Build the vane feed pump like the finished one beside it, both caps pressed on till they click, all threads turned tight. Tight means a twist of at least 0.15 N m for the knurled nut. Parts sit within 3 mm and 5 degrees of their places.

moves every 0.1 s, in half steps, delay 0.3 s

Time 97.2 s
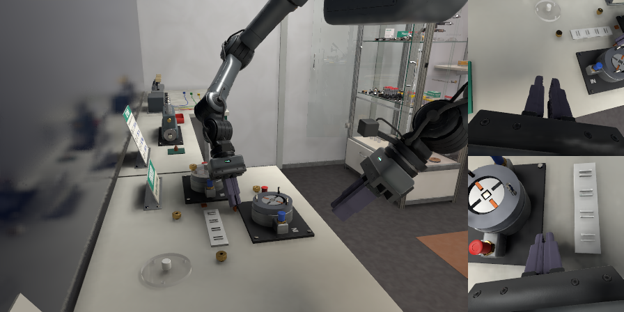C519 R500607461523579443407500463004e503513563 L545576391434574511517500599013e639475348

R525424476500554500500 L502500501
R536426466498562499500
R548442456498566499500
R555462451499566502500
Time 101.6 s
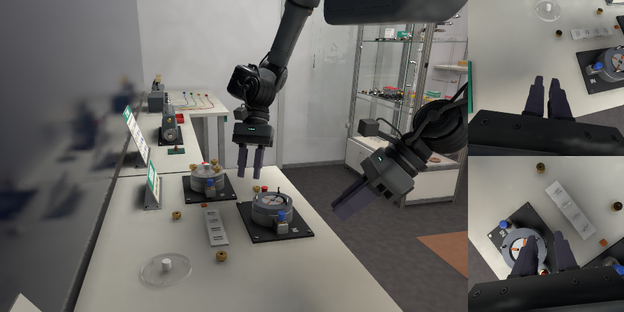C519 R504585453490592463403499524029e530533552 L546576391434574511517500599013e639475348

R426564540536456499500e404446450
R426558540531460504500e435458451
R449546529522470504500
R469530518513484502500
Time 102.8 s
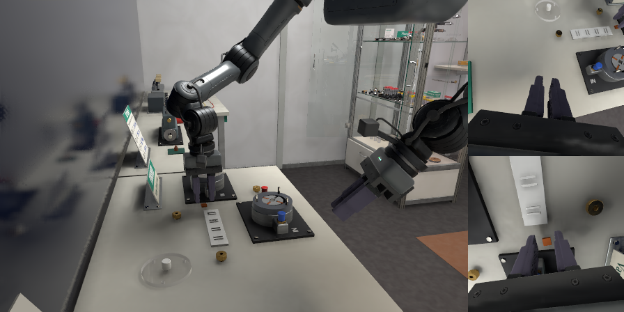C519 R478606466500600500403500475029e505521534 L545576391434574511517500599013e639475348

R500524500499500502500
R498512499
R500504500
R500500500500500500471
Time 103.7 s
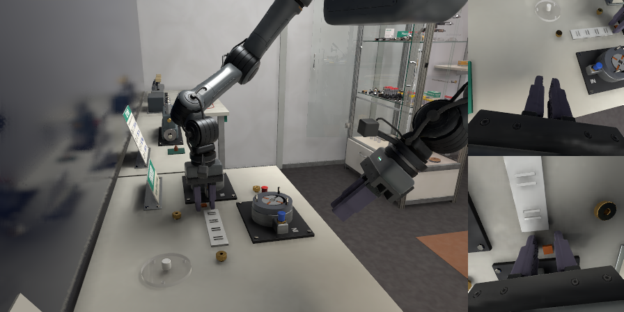C519 R479612467500600500403500475016e506522534 L545576391434574511517500599013e639475348

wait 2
R500484500
R505468503496504498500
R523452511479518497500
R544446523463532494500e548522618
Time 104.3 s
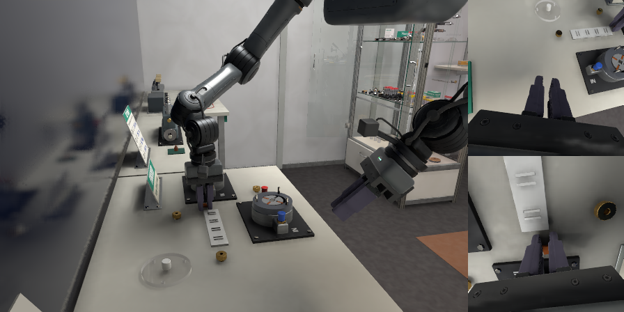C519 R479611467500600500403500475014e506522534 L545576391434574511517500599013e639475348

R560450537454542494500e576520652
R565458540448546497500e595504667
R567466541448544502500e610484668
R565470540450544507500
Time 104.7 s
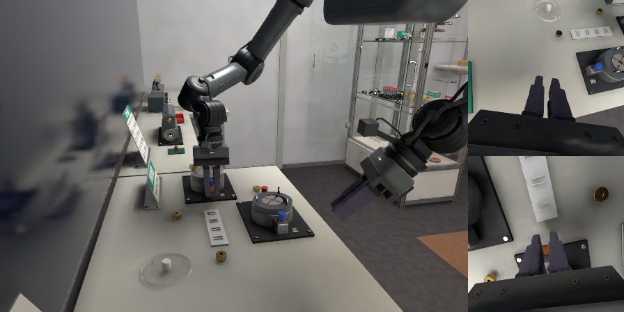C519 R487600471500597476400500496014e515525557 L545576391434574511517500599013e639475348

R561476540450542512500
R557480543453542515500
R557484547455544520500
R559486553455546525500e645468540
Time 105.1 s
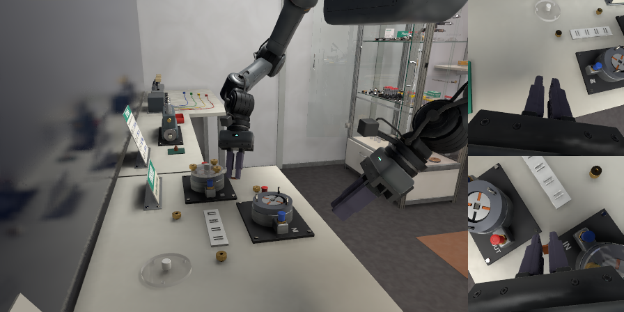C519 R502593480484582445404501529014e540519589 L545576391434574511517500599013e639475348

R563492559455548529500e650480510
R563498563457550535500
R561506567461550539500e625506456
R564514566465550541500e612524427
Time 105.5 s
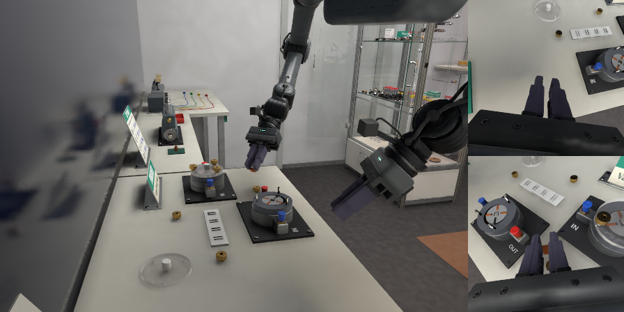C519 R515590491452554431419501558014e569511599 L545576391434574511517500599013e639475348

R558526559469546541500
R550540548477542540500
R536544531485532531500
R522540510493516514500
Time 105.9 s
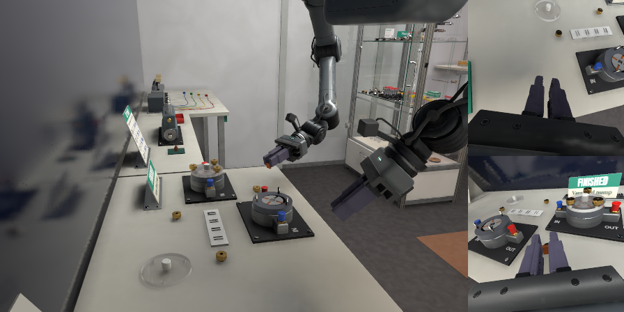C519 R529594506416513448448501585014e594516584 L546576391434574511517500599013e639475348

R507530503
R501516503
hold
hold
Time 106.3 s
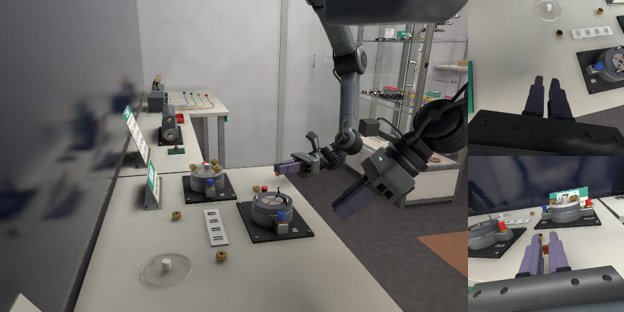C519 R533601509410501457457500590014e601523562 L545576391434574511516500599013e639475348

hold
hold
R500508500
R500516500
R498518499
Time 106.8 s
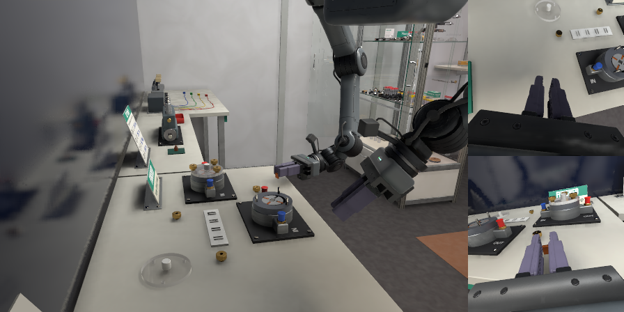C519 R533602509410502457457500590014e601523562 L545576391434574511517500599013e639475348

R500516500
R502512501
R500508500
hold
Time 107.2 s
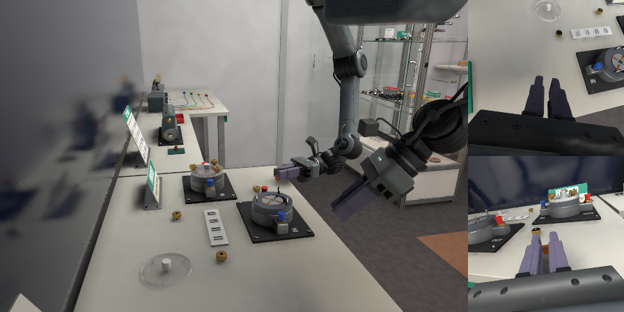C519 R533606509410501457457500590014e600525558 L545576391434574511516500599013e639475348

hold
hold
R500500500500500500513
hold
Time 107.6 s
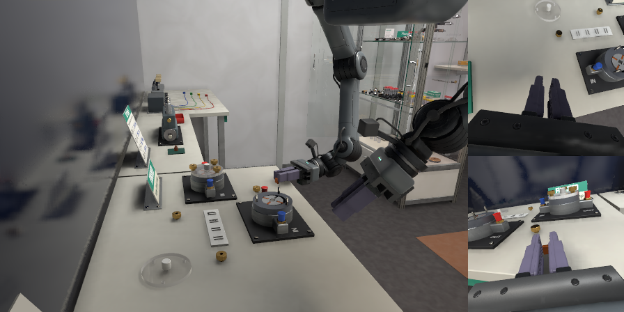C519 R533607509410501457457500590014e600526557 L545576391434574511517500599013e639475348

hold
hold
hold
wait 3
R502486501
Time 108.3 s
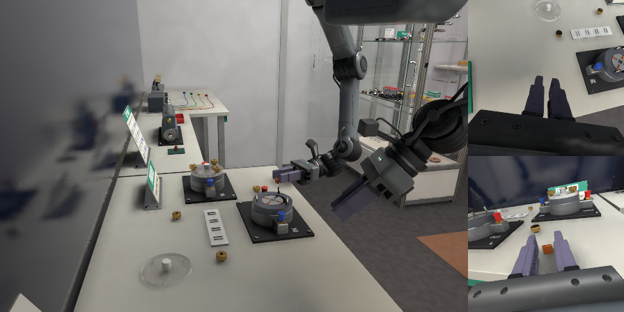C519 R533607509410501457457500590027e600526557 L545576391434574511517500599013e639475348

R500472500501496498495
R498472499504484491500
R499478497510470485500
R501488494517454479500
R503496490522444473500
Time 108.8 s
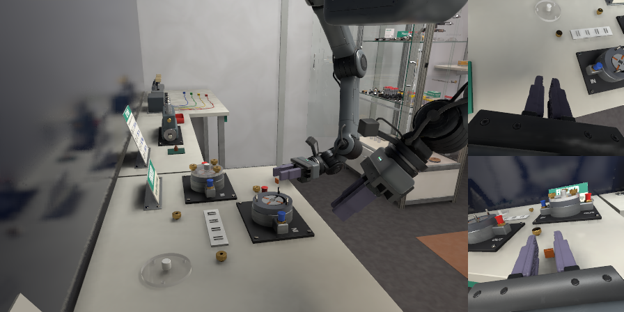C519 R533602508412505452452500588027e599522567 L546576390434574511517500599013e639475348

R502498492526440473500
R503500495529438476500
R504500497531438482500e371442571
R502500501534440485500
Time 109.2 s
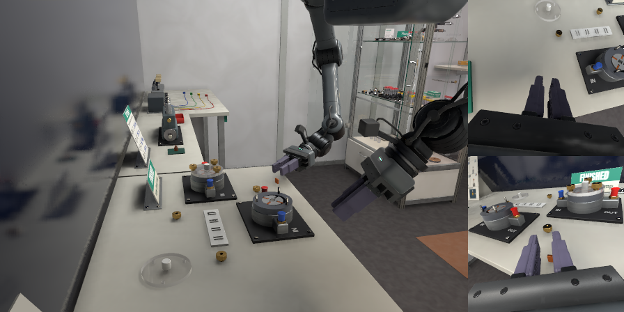C519 R533601507434525429427500568022e577512596 L545576391434574511517500599013e639475348

R501502503535440488500
R498502504536440490500
R497502507537438496500
R495502511538438500500
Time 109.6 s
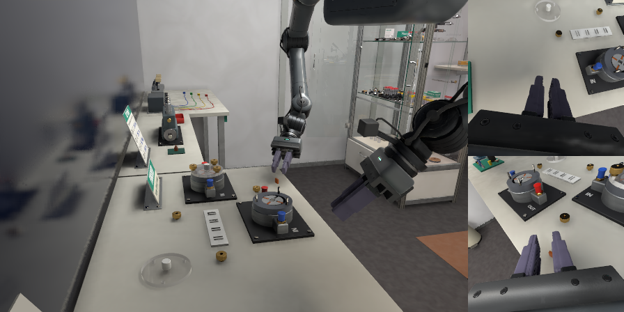C519 R534601507481554418403500523022e550500608 L545576391434574511517500599013e639475348

R494502513535442506500
R492502512531446508500
R492502507525458508500
R489502504515474505500
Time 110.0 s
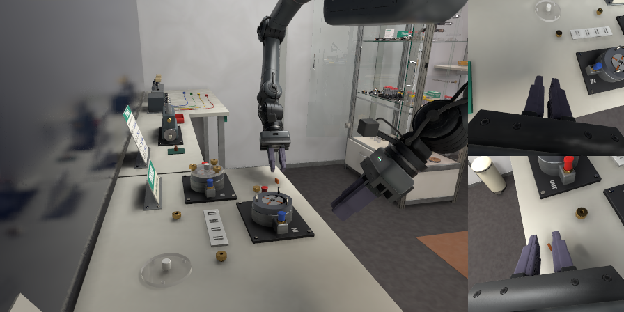C519 R534601509514575436402499478022e533495607 L545576391434574511516500599013e639475348

R495502502508488502500
hold
hold
hold
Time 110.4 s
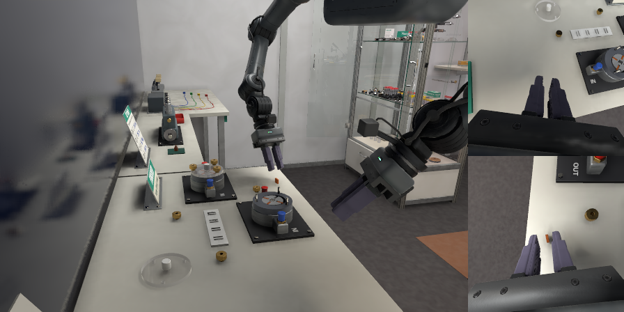C519 R533601511523584450409500457022e527497604 L545576391434574511516500599013e639475348

hold
R504510487
R509522476
R510528478e501526483
